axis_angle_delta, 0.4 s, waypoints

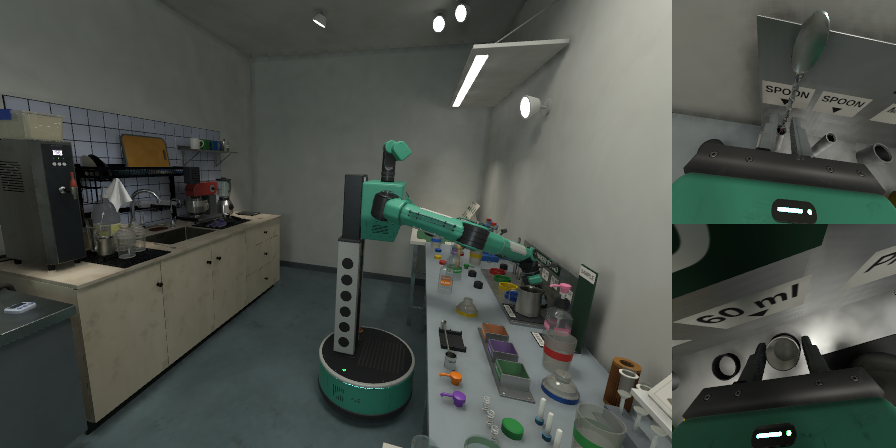R 791 -179 47, 43 -6 -90, -14 -99 0, 51. L 791 234 112, 87 1 -50, 0 -100 -1, 19. Base. Camera 230 -1623 605, -26 94 -20, 96 27 4

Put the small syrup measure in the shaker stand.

right position: -0.2 -0.1 1.6; rotation: 0.33 0.94 -0.05 0.6; gripper: 6.0
left position: -1.3 0.0 0.3; rotation: -0.30 0.95 -0.07 0.4; gripper: 3.0
base: 0.0 0.1 0.0
